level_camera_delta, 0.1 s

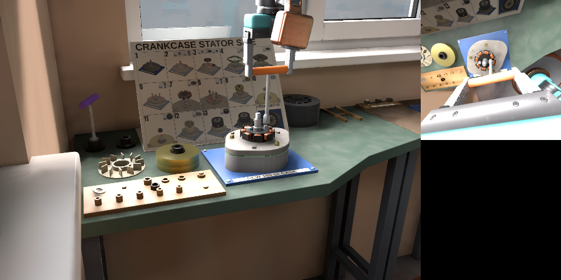R 132 169 872, 0 100 0, 94 0 33, 89. Base. Camera 396, 0 36 93, 100 1 0

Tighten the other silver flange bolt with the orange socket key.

R500501500500500500490 B500500500
